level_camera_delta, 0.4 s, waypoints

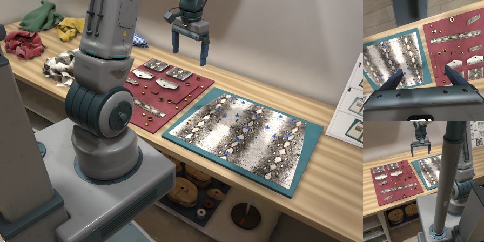R 41 458 919, 0 100 0, -73 0 69, 110. Base. Camera 712, 2 62 78, 100 -4 0

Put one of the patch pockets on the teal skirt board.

R488556647499491499500 B500500500
